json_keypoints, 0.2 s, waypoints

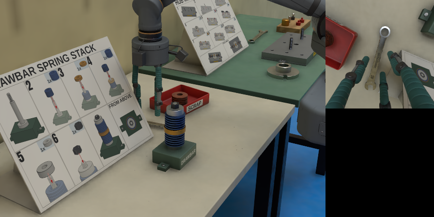R 588 68 62, 0 0 -100, -88 48 0, 54. Camera -71 1151 631, 45 -79 -41, -87 -50 0
{"arm": {"points": [588.6, 67.6, 181.9, 620.9, 50.4, 61.8, 555.6, 85.9, 62.1]}}

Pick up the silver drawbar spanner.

{"arm": {"points": [587.6, 68.3, 179.5, 621.5, 52.0, 59.7, 555.3, 85.8, 59.4]}}
